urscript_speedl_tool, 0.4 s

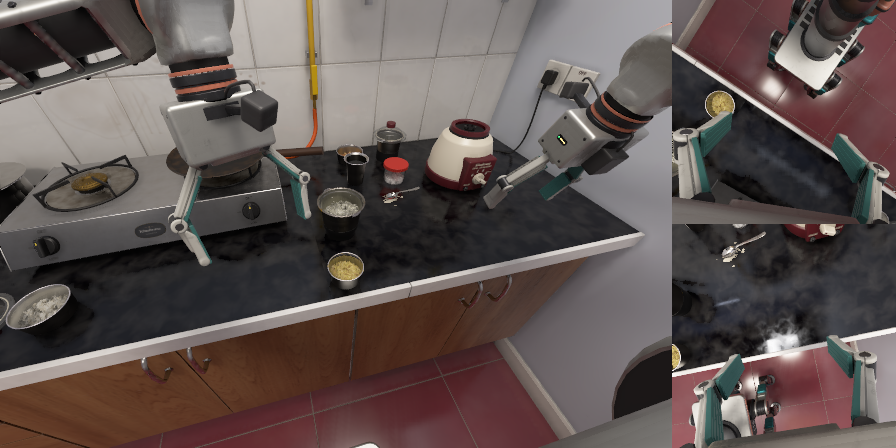R 354 316 424, -10 95 31, 97 3 23, 117. L -108 268 271, 13 98 -18, -80 0 -60, 136. Camera 515, 0 67 74, 100 0 0

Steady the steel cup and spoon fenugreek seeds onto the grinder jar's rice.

speedl(in_tool([-0.001, 0.035, 0.028, 0.00, 0.13, 0.04]), a=5) # right
rq_move(74) # right
speedl(in_tool([-0.003, -0.012, 0.015, 0.05, 0.08, -0.16]), a=5) # left
rq_move(20) # left
